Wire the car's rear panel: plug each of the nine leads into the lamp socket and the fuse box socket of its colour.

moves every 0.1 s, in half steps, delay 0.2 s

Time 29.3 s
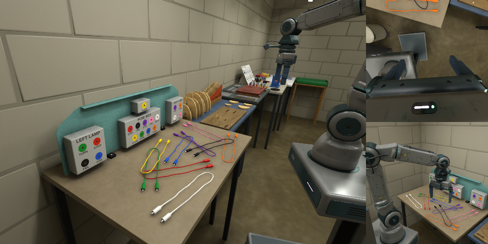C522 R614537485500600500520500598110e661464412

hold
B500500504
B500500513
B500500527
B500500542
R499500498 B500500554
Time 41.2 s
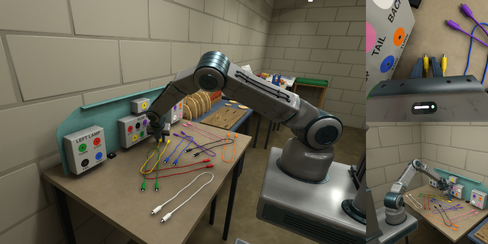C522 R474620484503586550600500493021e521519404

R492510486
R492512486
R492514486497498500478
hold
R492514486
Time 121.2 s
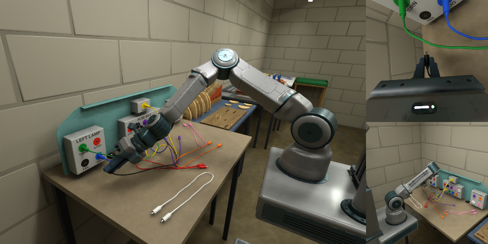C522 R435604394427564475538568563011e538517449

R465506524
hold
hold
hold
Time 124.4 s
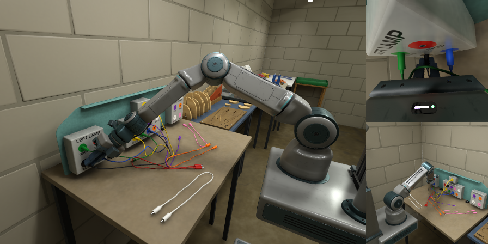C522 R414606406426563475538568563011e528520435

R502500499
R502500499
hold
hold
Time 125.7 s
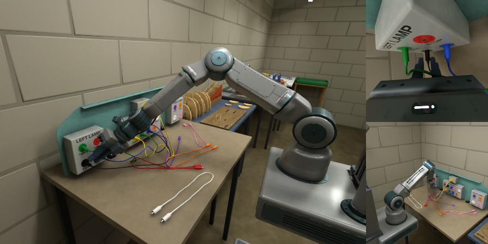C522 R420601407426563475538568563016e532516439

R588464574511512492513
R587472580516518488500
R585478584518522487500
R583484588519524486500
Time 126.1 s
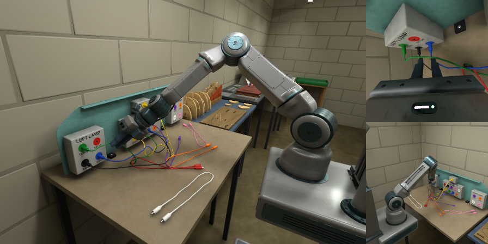C522 R438593420427566482543564564029e547503447

R581488589520524483500
R576490585518524481500
R570492580518524481500
R568492577517524482500
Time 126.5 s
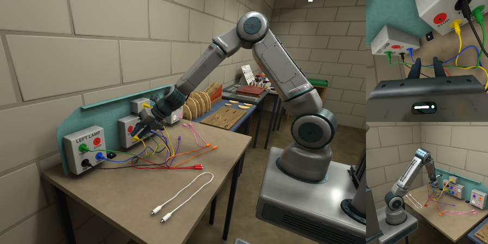C522 R455590437433575502559551563029e557487437

R565492574517524482500
R566492575516524481500e486490398
R570494580517524480500e481500407
R577496590516526478500
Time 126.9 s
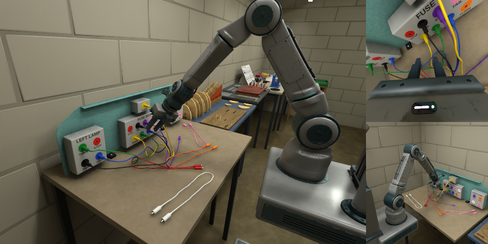C522 R468588452445581520574536557029e557479416

R578498591515528476500
R580498593515528476500
R578502594513524478500
R577508592512522479500
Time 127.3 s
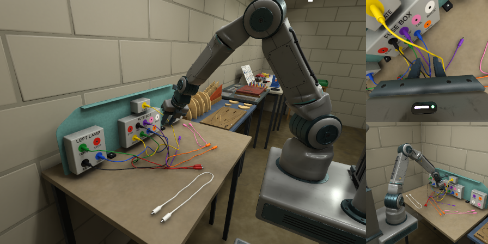C522 R484588469462585536587519545029e553480401

R574524589510520480500
R566540575507518482500
R544554549
R524556525502504496500
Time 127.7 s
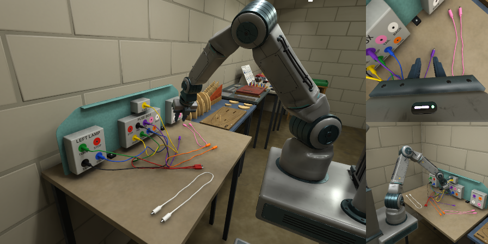C522 R499591486481586547594504533029e546486397

R508538507
hold
hold
R500500500
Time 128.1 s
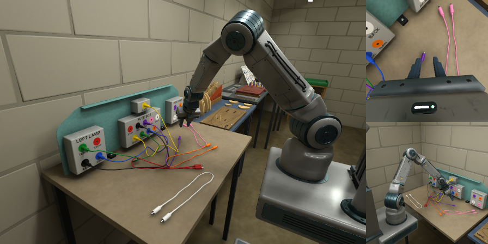C522 R504600491485586548596500529029e541491403

hold
R495510504500510500500
R488526507500522500500
R482538509499532498500
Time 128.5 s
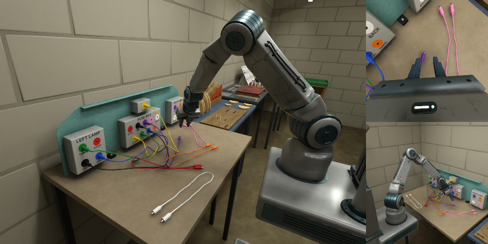C522 R504600491485586548596500529029e540491403

R482540509500536500500
R486540508500536500500
R486544508500532500500
R488550507500522500500
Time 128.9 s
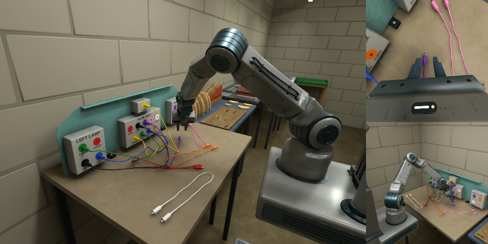C522 R500607493496587550600500507029e530503398

R492550506
R497544502
R498534501500500500500
R498522501
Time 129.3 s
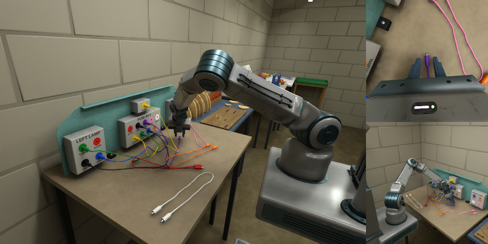C522 R498617494503587550600500494029e522517396

hold
hold
R500502500500500500470
hold
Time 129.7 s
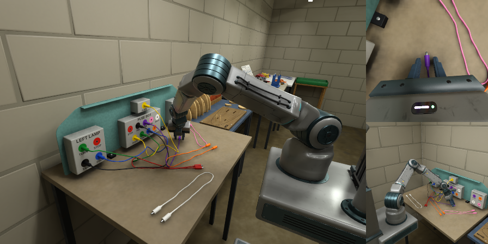C522 R498621494503587550600500494029e521520397

hold
hold
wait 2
R505472506500490500500
R508442517500478500500e531436522
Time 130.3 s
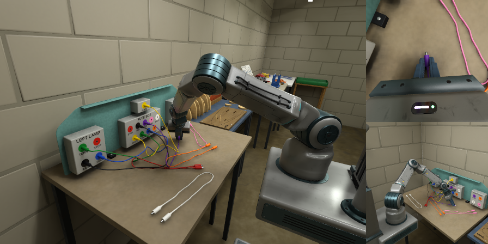C522 R498621494502587550600500494012e521520397

R516418538500456500500e564390565
R524418552499438498500e597368613
R525422566497426500500e625370647
R523430570498424501500e633400648
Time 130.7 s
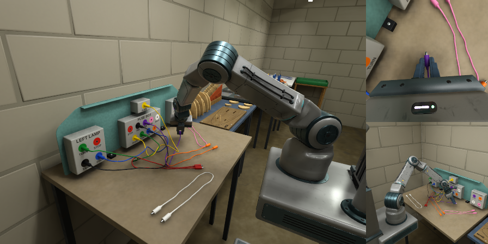C522 R499611497495586550600500509012e527508402

R518440574498426501500e623436635
R515448576500430500500e610466620
R508454587498432501500e587494612
R496462595498436501500
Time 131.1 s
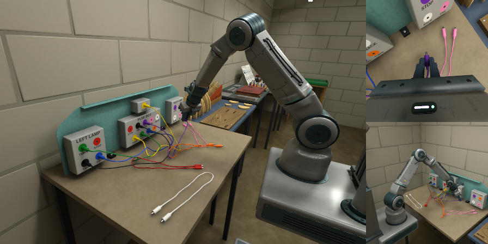C522 R504597511472587541583500556012e551488429

R478480584498456501500
R461500562500480500500
R463508530
hold
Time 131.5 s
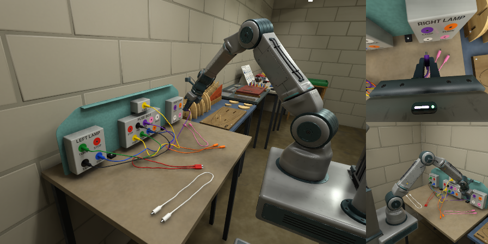C522 R504589529458587526553500585012e564490449

R500500503501500502500
hold
hold
hold
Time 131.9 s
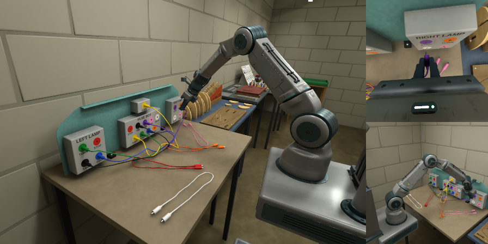C522 R500590532457587526552500586012e561494452

hold
hold
hold
R488500507
R476500515
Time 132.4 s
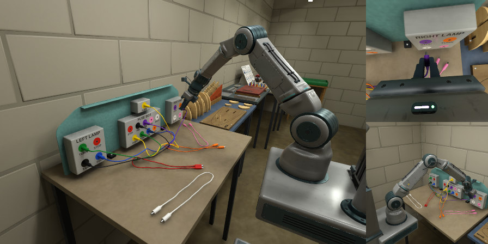C522 R500590533457586526552500586012e561494452

R473500518
R476500515
R481498512
R483498510
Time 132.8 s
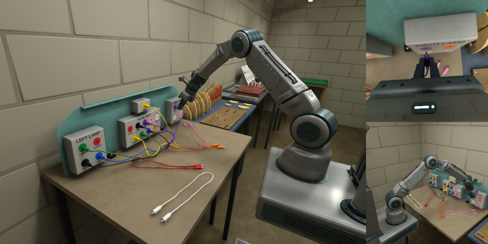C522 R496590535457587526552500586012e559497453

R484498509501500502500
R484498509502500503500
R486498511
hold
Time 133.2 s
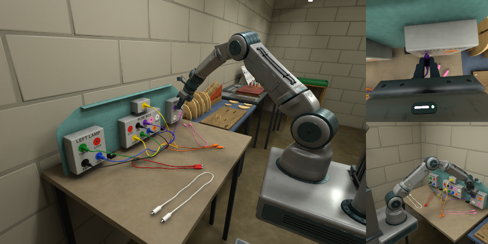C522 R494590536457587525551500586012e557499454

hold
hold
hold
hold
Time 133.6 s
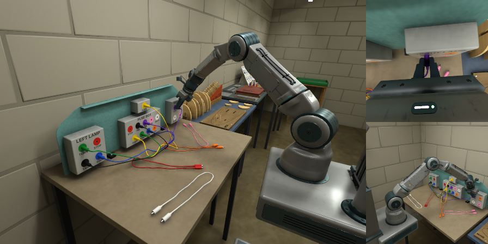C522 R493590537457587525551500586012e557500454

R490498507
R487498510
hold
hold
R494500505
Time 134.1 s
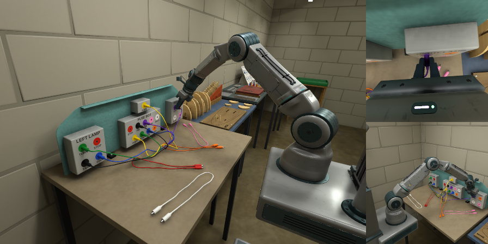C522 R493590537457587525551500586012e556500454

R501500502501500502500
hold
R500500500500500500500
R500500500
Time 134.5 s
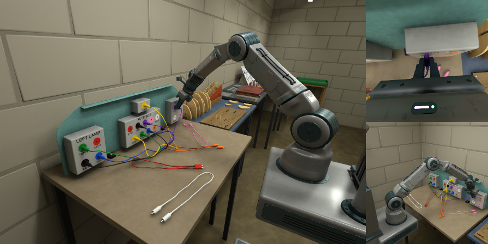C522 R493590537457587525551500586012e557500454

hold
hold
R500500500500500500511
hold
hold
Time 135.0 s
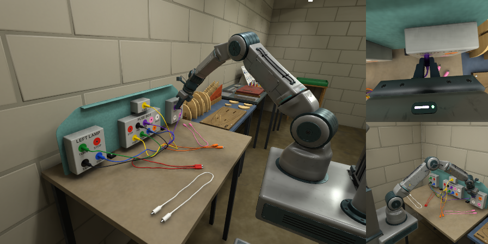C522 R493590537457587525551500586012e557500454

hold
R511492492
R530476477
R554468455500510500500
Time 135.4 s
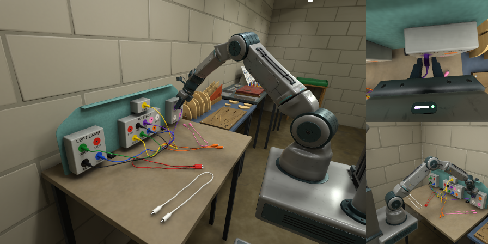C522 R493590537457587525551500586023e557500454

R571476434500526500500
R574494422500546500500
R569506426500562497500
R561514432500572497507
